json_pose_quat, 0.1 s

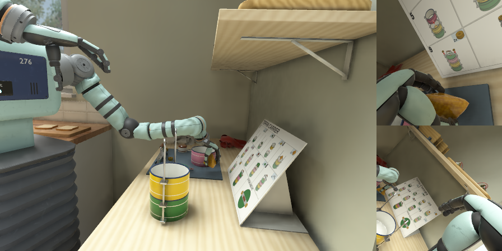R 382 -26 1267, 27 32 -91, 58 70 42, 81, tips 13 -10 103, 20 89 104, 5 90 105. L 509 529 920, 0 0 -100, -48 -88 0, 44, tips 13 -12 104, 20 -67 105, 5 -69 105. Base. Camera 768 -348 1259, -39 90 -19, 91 41 4
{"right": {"position": [0.382, -0.026, 1.267], "rotation": [0.074, 0.332, 0.918, 0.203], "gripper": 0.081, "thumb": [0.013, -0.010, 0.103], "index": [0.020, 0.089, 0.104], "middle": [0.005, 0.090, 0.105]}, "left": {"position": [0.509, 0.529, 0.920], "rotation": [0.001, 0.968, -0.249, -0.001], "gripper": 0.044, "thumb": [0.013, -0.012, 0.104], "index": [0.020, -0.067, 0.105], "middle": [0.005, -0.069, 0.105]}, "base": [0.000, 0.000, 0.000]}

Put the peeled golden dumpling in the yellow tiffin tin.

{"right": {"rotation": [0.074, 0.332, 0.918, 0.204]}, "left": {"position": [0.513, 0.523, 0.932], "rotation": [0.000, 0.963, -0.270, 0.002], "gripper": 0.029, "thumb": [0.013, -0.018, 0.104], "index": [0.020, -0.064, 0.105], "middle": [0.005, -0.066, 0.104]}}
